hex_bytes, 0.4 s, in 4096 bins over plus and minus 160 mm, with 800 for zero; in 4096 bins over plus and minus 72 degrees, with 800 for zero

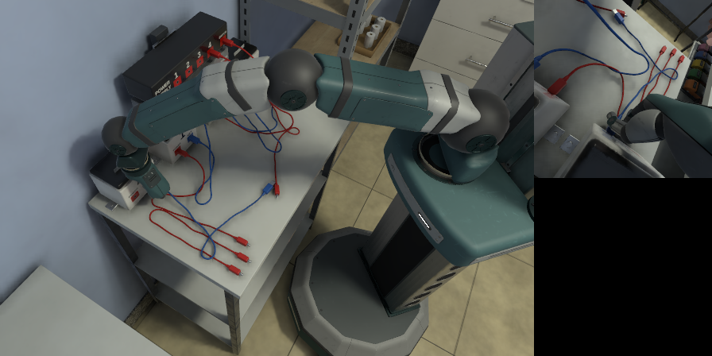R -260 808 516, -44 82 36, 68 56 -47, 0, tips 48 58 110, 20 46 119, 6 40 64. Base. Camera 841, 4 82 56, 100 -5 0

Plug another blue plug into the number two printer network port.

7FF7D2833800800800FFF800800800800800800800800800800800800
